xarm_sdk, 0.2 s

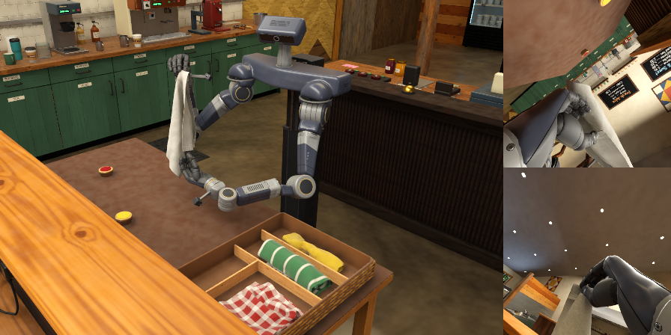R 487 -86 551, 64 76 -10, 6 8 99, 0, tips 14 47 121, 22 52 125, 3 54 125, -13 48 122, -28 50 109. L 536 -36 237, 0 -60 80, 0 80 60, 39, tips 15 -20 124, 21 -74 125, 4 -74 125, -13 -75 122, -27 -76 110. Base. Camera 1449 1241 964, -63 -64 -44, -71 70 0
right.set_servo_cartesian([487.0, -86.5, 551.1, 95.8, 0.1, 139.7])
right.set_gripper_position(0)
right.move_thumb(14.5, 47.2, 121.3)
right.move_index(22.0, 52.2, 124.9)
right.move_middle(3.1, 54.5, 125.1)
right.move_ring(-12.6, 48.4, 121.5)
right.move_little(-27.8, 50.0, 109.3)
left.set_servo_cartesian([535.8, -36.2, 236.7, 37.1, 0.2, 0.0])
left.set_gripper_position(341)
left.move_thumb(15.1, -20.1, 124.0)
left.move_index(20.6, -73.6, 125.1)
left.move_middle(3.7, -73.8, 125.2)
left.move_ring(-12.6, -74.6, 121.8)
left.move_little(-27.2, -76.3, 109.6)
base.move(0.0, 0.0, 0.0)

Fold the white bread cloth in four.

right.set_servo_cartesian([486.9, -86.2, 551.2, 95.8, 0.1, 139.7])
right.move_thumb(18.2, 65.5, 112.2)
right.move_index(19.5, 39.4, 118.9)
right.move_middle(4.3, 45.7, 121.0)
right.move_ring(-12.6, 48.3, 121.5)
right.move_little(-27.7, 50.0, 109.3)
left.set_servo_cartesian([535.7, -35.9, 236.8, 37.1, 0.2, 0.0])
left.set_gripper_position(344)
left.move_thumb(15.2, -19.8, 124.1)
left.move_index(20.6, -73.7, 125.0)
left.move_middle(3.7, -73.1, 125.4)
left.move_ring(-12.6, -74.4, 121.7)
left.move_little(-27.2, -76.2, 109.6)
base.move(0.0, -0.3, 0.0)
